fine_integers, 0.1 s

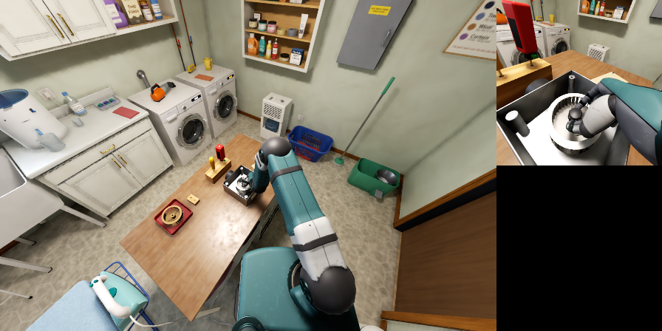R 590 238 74, 9 52 -85, 96 -28 -7, 16, tips 15 25 124, 15 68 126, 7 44 65. Base. Camera 16 177 955, 63 4 -78, 6 -100 0
59005,23758,7357,-21803,-16037,-5518,1633,1499,2492,12410,1491,6803,12550,694,4446,6513,0,0,0

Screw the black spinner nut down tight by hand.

59143,23903,7537,-20398,-20690,-1784,2037,1503,2271,12412,1486,7101,12544,694,4397,6672,2,1,-4
